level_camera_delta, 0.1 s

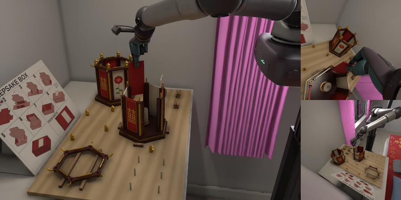R -58 409 1056, 0 100 4, -29 -4 96, 0, tips 15 39 125, 16 52 126, 7 45 65, -10 43 58, -21 41 53. Base. Camera 696, 0 48 88, 100 0 0

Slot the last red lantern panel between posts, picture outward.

R500555500500500500500t501509497i501491498m500500500r499499500l501500500 B500500500
